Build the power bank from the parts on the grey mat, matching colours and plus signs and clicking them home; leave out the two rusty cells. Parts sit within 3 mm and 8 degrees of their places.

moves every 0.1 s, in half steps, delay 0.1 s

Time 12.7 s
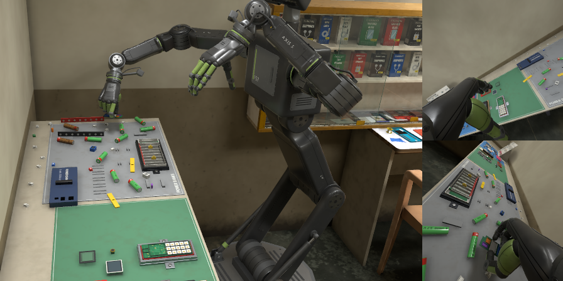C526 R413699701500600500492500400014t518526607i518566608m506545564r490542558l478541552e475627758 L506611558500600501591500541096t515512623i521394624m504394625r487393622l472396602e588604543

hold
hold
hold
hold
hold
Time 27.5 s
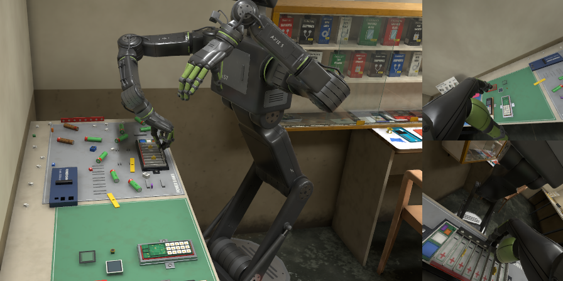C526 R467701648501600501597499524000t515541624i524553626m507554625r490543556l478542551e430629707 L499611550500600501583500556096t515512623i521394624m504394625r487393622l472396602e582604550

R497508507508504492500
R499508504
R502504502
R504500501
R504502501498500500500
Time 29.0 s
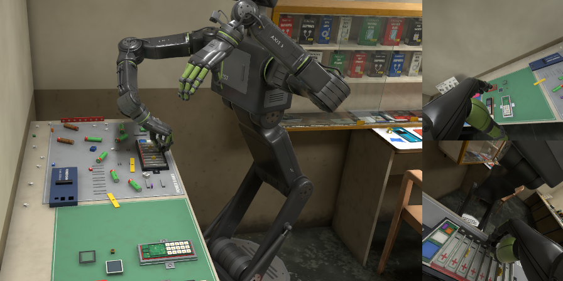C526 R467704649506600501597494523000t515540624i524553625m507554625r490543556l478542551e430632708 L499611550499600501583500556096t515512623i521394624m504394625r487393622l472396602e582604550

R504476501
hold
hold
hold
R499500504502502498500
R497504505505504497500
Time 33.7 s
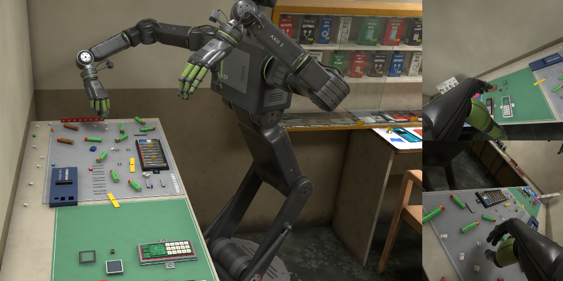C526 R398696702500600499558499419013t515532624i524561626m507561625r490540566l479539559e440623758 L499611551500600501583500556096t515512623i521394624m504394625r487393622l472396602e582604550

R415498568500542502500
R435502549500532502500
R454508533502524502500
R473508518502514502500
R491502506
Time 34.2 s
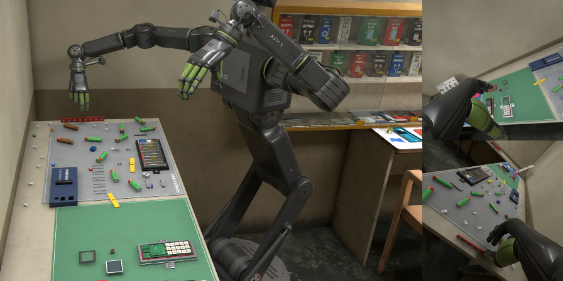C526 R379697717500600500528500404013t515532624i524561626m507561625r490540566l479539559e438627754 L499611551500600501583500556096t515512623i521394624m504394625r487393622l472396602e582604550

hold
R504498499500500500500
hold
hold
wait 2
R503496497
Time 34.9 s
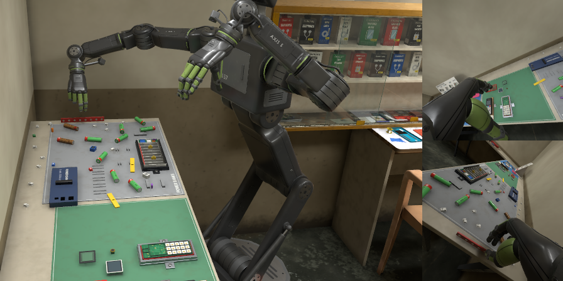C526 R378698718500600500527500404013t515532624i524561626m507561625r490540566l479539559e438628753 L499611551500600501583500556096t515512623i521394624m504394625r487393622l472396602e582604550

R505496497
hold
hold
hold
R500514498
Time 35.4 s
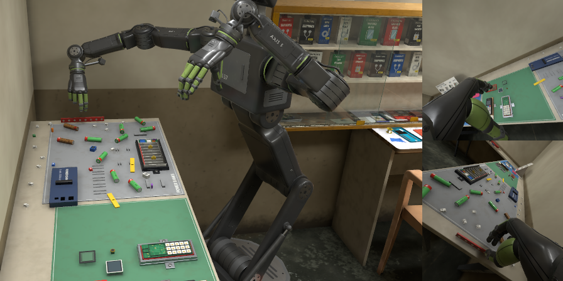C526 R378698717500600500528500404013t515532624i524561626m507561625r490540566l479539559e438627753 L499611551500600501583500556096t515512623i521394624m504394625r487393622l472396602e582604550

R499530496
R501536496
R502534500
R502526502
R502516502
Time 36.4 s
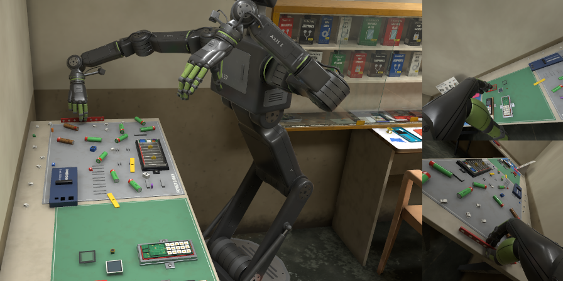C526 R378708717500600500528500404005t515536625i524556626m507557625r490540566l479539559e436634748 L499611551500600501583500556096t515512623i521394624m504394625r487393622l472396602e582604550

Rt500505500i500495500m500495500
Rt500502499i500497499m499499499
Rt501510496i499495497m499497497r500500499l500500499
Rt502518493i498492496m499493496r500500497l500500497
Rt503522491i497490496m499490495
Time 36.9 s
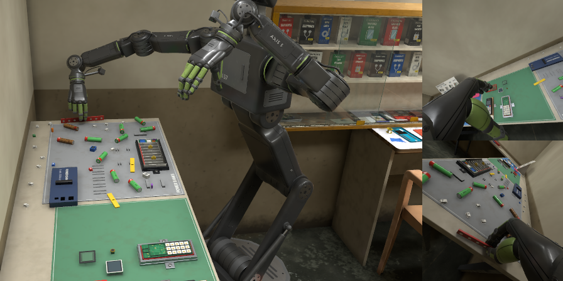C526 R378708717500600500527500404000t515539624i524553625m506554625r490540565l479539559e436634748 L499611551500600501583500556096t515512623i521394624m504394625r487393622l472396602e582604550

Ri497490496r500500497l501500497
Ri497489496m499490495r500500497
Rl501501498
Rr500500497l500500498
R502492500
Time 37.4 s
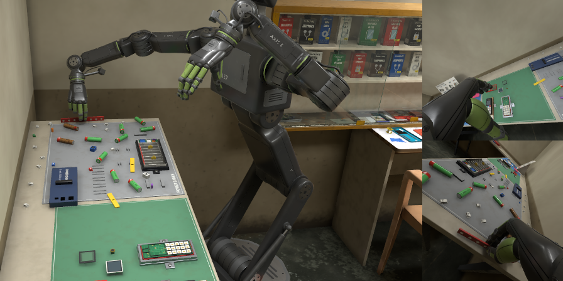C526 R378708717500600500528500404000t515540624i524552626m506554625r490540561l479540554e436634748 L499611551500600501583500556096t515512623i521394624m504394625r487393622l472396602e582604550

R502470500r500501497l500500498
R505446497500498500500
R517434486500490500500
R532438470500482500500i497489495r499501499l500501499
R552460450500470500500
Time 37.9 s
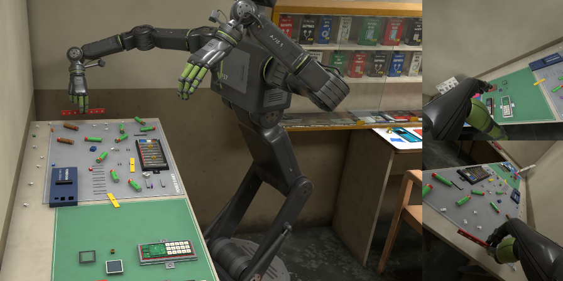C526 R380698715500600500532500405000t515540624i524552626m506554625r490541557l479540552e438629753 L499611551500600501583500556096t515512623i521394624m504394625r487393622l472396602e582604550

R570486429500458500500
R591498408500446500500r500501499l500501499e494492491
R606498395500436500500e487492476
R614498387500432498500e478496458
R614498387500430498500e472498439
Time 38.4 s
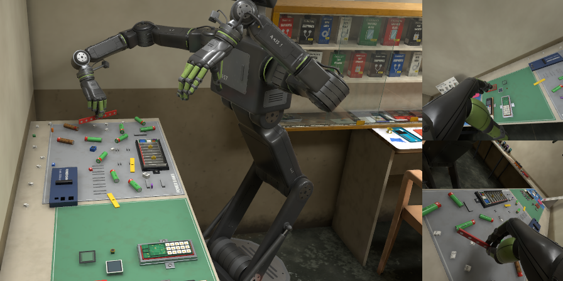C526 R403695692499600500572501431000t515540624i524552625m506554625r490542556l478542551e437625753 L499611551500600501583500556096t515512623i521394624m504394625r487393622l472396602e582604550

R616498386500430498500e471502424
R614496387500432498500e472508408
R613498389500432498500e474510393
R609500392500434500500e479506378
R598498405500442500500e490506379
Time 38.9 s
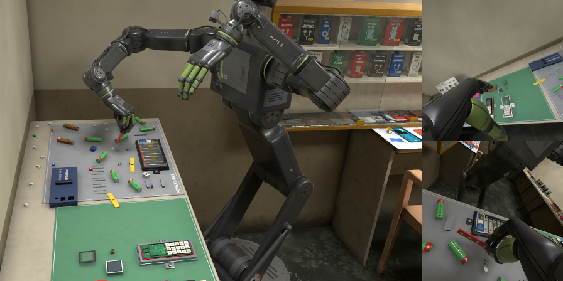C526 R433695661500600501599500489000t515540624i524552625m506554625r490542556l478542551e430626731 L499611551500600501583500556096t515512623i521394624m504394625r487393622l472396602e582604550

R581498423500452498500e500504398
R559512444498466498500
R539528465498476500500
R519526484498488500500
R506520499
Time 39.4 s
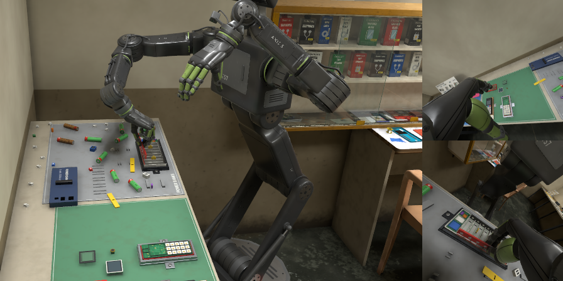C526 R450698644499600500597500525000t515540624i524552625m506554625r490542556l478542551e430628706 L499611550500600501583500556096t515512623i521394624m504394625r487393622l472396602e582604550

R499510504
hold
hold
hold
hold
hold
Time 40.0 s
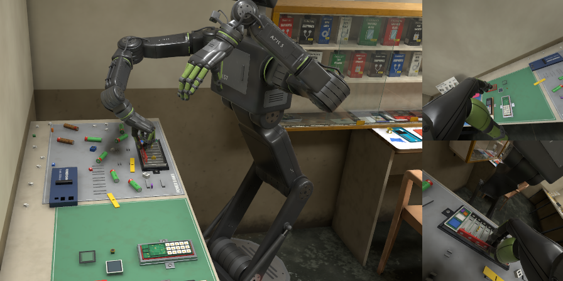C526 R450701644500600500597500525000t515540624i524552625m506554625r490542556l478542551e430630705 L499611550499600501583500556096t515512623i521394624m504394625r487393622l472396602e582604550

R499498506
hold
hold
hold
R499502504507508494500
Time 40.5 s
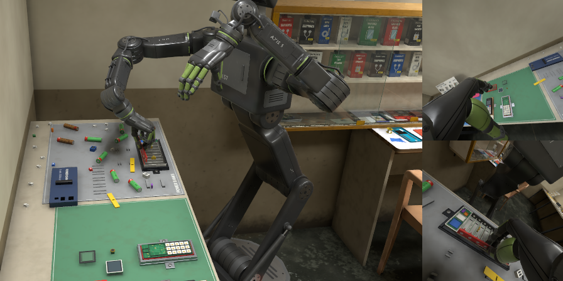C526 R450701645500600500597500525000t515540624i524552625m506554625r490542556l478542551e430630705 L499611550500600501583500556096t515512623i521394624m504394625r487393622l472396602e582604550

R499508506510514490500
R501510504507510492500
R500508502
hold
R500500500500500502500
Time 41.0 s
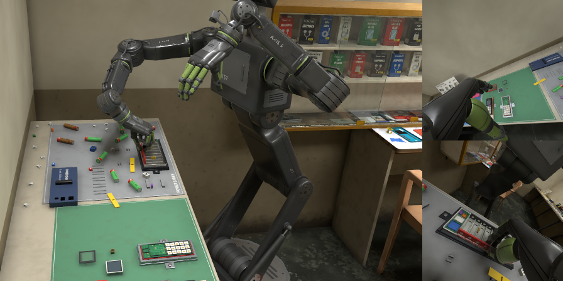C526 R450703645505600505598494518000t515540624i524552625m506554625r490542556l478542551e430633705 L499611550500600501583500556096t515512623i521394624m504394625r487393622l472396602e582604550

R500502498
R500504500498500500500
R501504504496500499500
R499504504494500499500i497488494r500501499
R499504504496500499500
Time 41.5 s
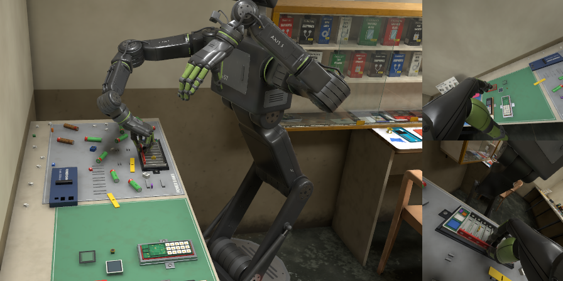C526 R450704645505600503598495518000t515540624i524552625m506554625r490542556l478542551e431633704 L499611550499600501583500556096t515512623i521394624m504394625r487393622l472396602e582604550

R501504506496500499500
hold
R499500504
hold
hold
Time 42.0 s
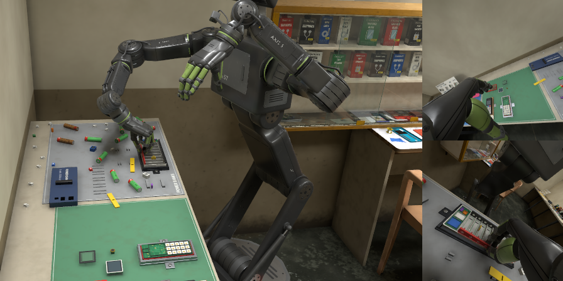C526 R450705645505600501598495518000t515540624i525552625m506554625r490543556l478542551e431634706 L499611550499600501583500556096t515512623i521394624m504394625r487393622l472396602e582604550

R501484504499492506500
R502470502498486511500e497470495
R502474500498490509500
hold
hold
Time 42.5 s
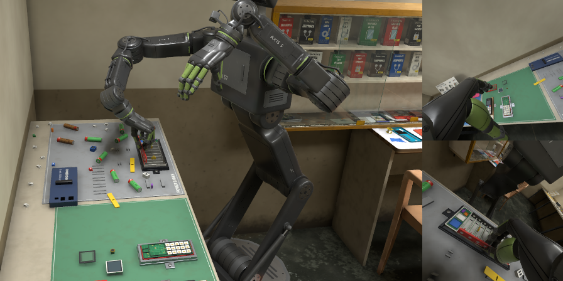C526 R450701645500600500597500524000t515540624i525552625m506553625r490543555l478542551e430630705 L499611550500600501583500556096t515512623i521394624m504394625r487393622l472396602e582604550

hold
R501502506499506496500
R503506505501514494500
R501508506
R500506502500504498500i495487494
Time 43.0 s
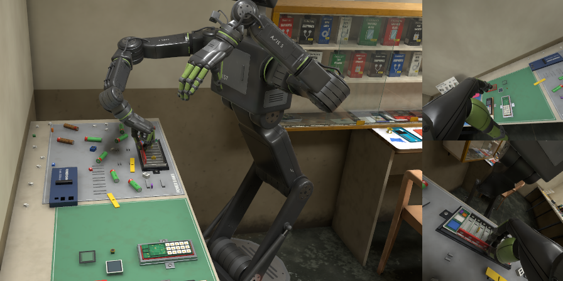C526 R450702645502600501598497519000t515540624i525552625m506553625r490543555l478542551e430631706 L499611550500600501583500556096t515512623i521394624m504394625r487393622l472396602e582604550

R500504500
R502502498
R500502500i497488495
R500504502498500500500
R501504504496500499500
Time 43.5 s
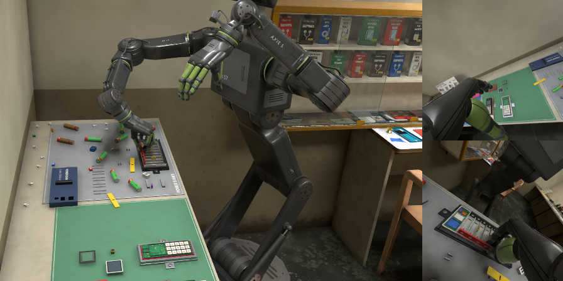C526 R450703644503600500598497518000t514540624i522552625m506553625r490543555l478542551e430632706 L499611550499600501583500556096t515512623i521394624m504394625r487393622l472396602e582604550

R501504504496500499500
R499504504496500499500
R501504504496500499500
R501502504
hold
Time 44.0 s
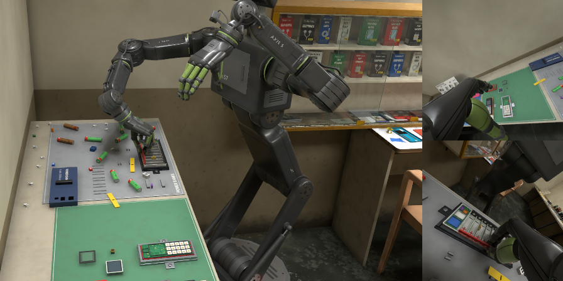C526 R450705645504600497598497518000t514540624i522552625m506553625r490543555l478542551e430633708 L499611550499600501583500556096t515512623i521394624m504394625r487393622l472396602e582604550

hold
R500484502503494505500
R502472500506488511500
R502476498506490507500
hold
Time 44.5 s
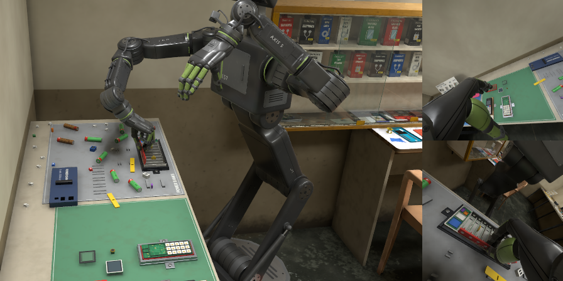C526 R450701644500600499597501524000t514540624i522552625m506553625r490543555l478542551e430631706 L499611550500600501583500556096t515512623i521394624m504394625r487393622l472396602e582604550

hold
hold
R499502506503504497500
R502506508509506496500
R501508506507504496500
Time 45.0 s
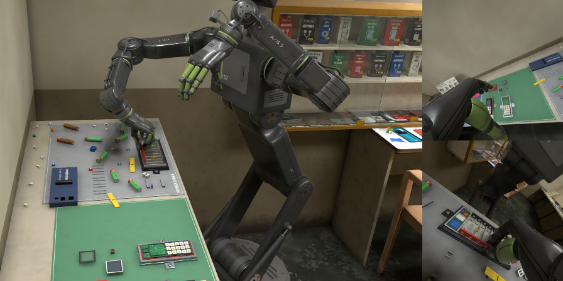C526 R450701645501600502597498522000t514540624i522552625m506553625r490543555l478542551e430631705 L499611551500600501583500556096t515512623i521394624m504394625r487393622l472396602e582604550

R501506504
R500504502
R500502500
R500502500t503521491i499489495
R500502500498500500500
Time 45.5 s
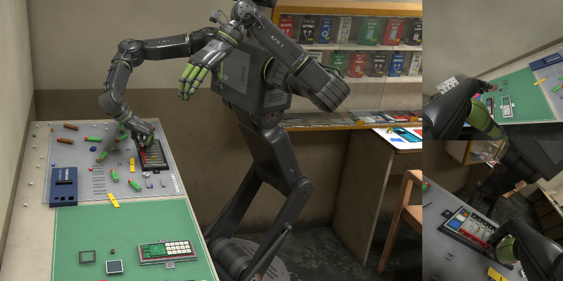C526 R450703645502600505598497521000t514540624i522552625m506553625r490543555l478542551e431632704 L499611550500600501583500556096t515512623i521394624m504394625r487393622l472396602e582604550

R500504502496500499500
R499504504496502499500i497488495
R499504506496500499500
R501504506496500499500
R501502504
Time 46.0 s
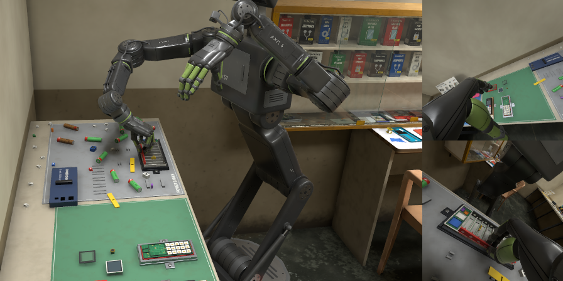C526 R450704645503600501598496521000t514540624i523553625m506553625r490543555l478542551e431633705 L499611550499600501583500556096t515512623i521394624m504394625r487393622l472396602e582604550

R501500504498500500500
hold
hold
R500500502e500494490
R500498500e500494492
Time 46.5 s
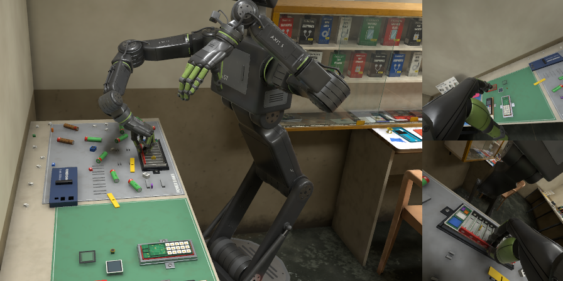C526 R450705645503600500598497521000t514540624i523552625m506553625r490543555l478542551e430634706 L499611550500600501583500556096t515512623i521394624m504394625r487393622l472396602e582604550

R500500500
hold
hold
hold
Rt501510497i499494498m500495498
Rt500501500i500499500m500499500
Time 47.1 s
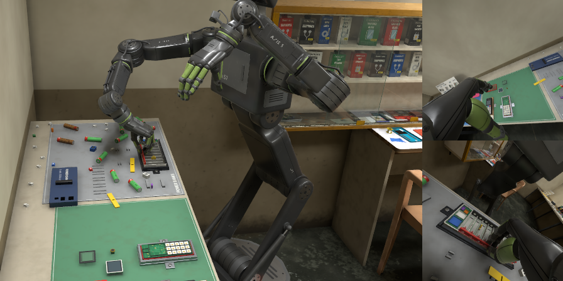C526 R450705644503600500598497521000t514540624i523553625m506554625r490543555l478542551e431633705 L499611550500600501583500556096t515512623i521394624m504394625r487393622l472396602e582604550

Rt500498500i500502500m500502500
Rt500496500i500504500m500504500
Rm500504499
Ri500503500m500503500
Ri500503500r500498504l500499504
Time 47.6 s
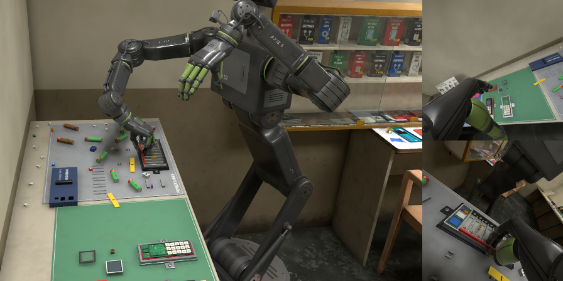C526 R450705644503600500598497521007t514535624i524557626m506558625r490543555l478542551e431633705 L499611550500600501583500556096t515512623i521394624m504394625r487393622l472396602e582604550

Rr500499503l500499503
Rt501499500r500498506l501498505
Rl500500503
R502488502m501501500l500500503
R502468502r500500502l500500503
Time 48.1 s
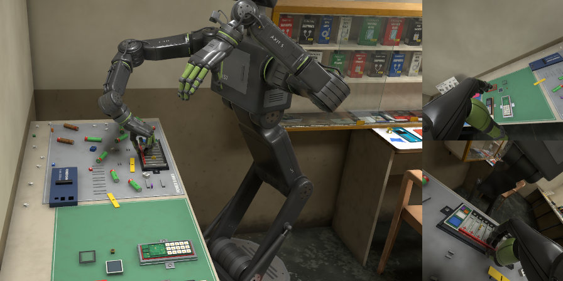C526 R450705644503600500598497521010t515534624i524559626m506559625r490540562l478540556e430633705 L499611550500600501583500556096t515512623i521394624m504394625r487393622l472396602e582604550

R497456513t500491500i500509500m500509500r500500502l500500502
R486458530m500509500r500500502
R473470555r500500502l501500501
R461486582500498502500r500500502e495482569
R449496603e498482582
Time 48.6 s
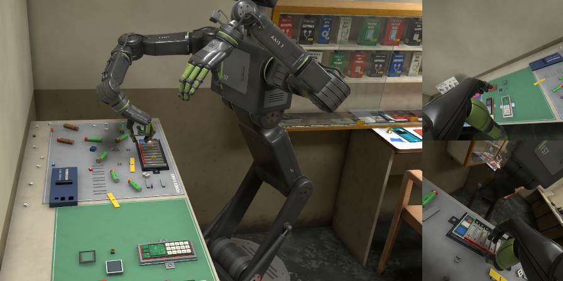C526 R446696652503600500598497521027t515526624i524568626m506568625r490540565l478540559e429629712 L499611550499600501583500556096t515512623i521394624m504394625r487393622l472396602e582604550

R443498615l500499501e506488591
R442500619500500502500e513494595
R440498620e517490588
R444502617500498502500e519492578
R447496606500498502500e520492565
